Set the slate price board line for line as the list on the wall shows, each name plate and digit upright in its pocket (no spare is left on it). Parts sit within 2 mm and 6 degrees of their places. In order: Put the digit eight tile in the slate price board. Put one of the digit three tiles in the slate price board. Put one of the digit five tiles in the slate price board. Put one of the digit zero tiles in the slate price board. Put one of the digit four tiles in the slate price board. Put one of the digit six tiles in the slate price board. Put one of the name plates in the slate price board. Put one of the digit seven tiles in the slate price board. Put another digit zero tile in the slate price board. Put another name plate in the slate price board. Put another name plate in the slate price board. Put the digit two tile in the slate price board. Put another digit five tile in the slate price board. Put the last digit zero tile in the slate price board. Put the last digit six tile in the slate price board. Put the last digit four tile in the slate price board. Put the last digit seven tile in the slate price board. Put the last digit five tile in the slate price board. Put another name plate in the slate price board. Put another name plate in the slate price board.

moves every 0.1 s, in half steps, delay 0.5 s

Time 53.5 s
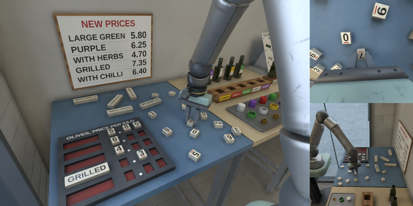C530 R542598389500600500416500554023e546473327

R397498432500440500500
R398500430500440500500
R398500430498440499500
R398500430497440501500
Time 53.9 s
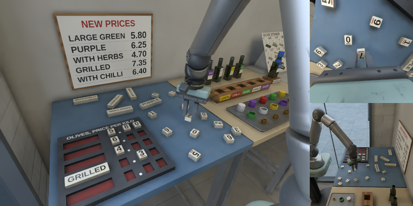C530 R535590384500600500409500540023e546469318

R399500431499442502500
R419502445499452502500
R446506465500468500500
R472510484500484500500
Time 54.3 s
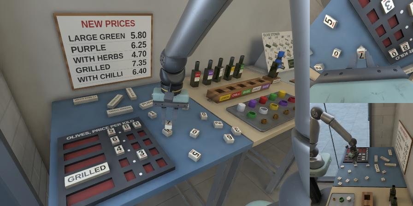C530 R512590369500600501400500496023e542467312

R490512493
R498512499
hold
hold
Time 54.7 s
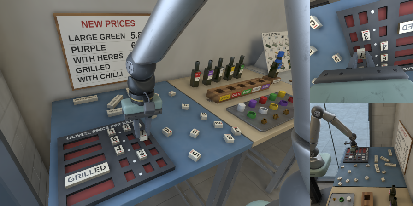C530 R492590355500600500410500456023e537468310

hold
R502508501
R502518501
R500522500
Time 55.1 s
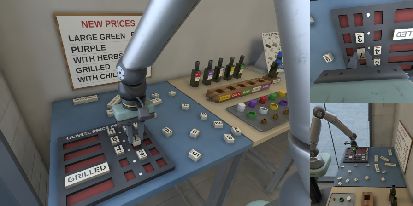C530 R490592354500600500411500454023e536469311

R500520500
R500514500
R500508500
hold
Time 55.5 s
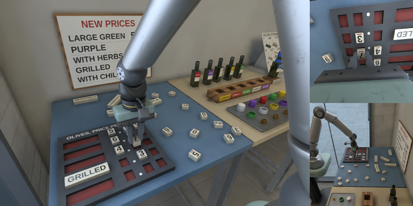C530 R491594354500600500411500454023e535469312

hold
R500502500500500500510
R500502500500500500507
hold
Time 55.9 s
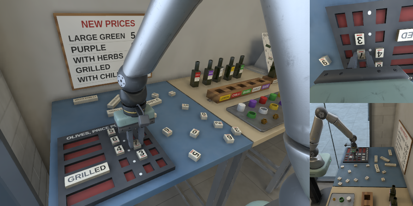C530 R491597354500600500411500454023e533470313

hold
R500492500
R500480500
R514470505500496500500
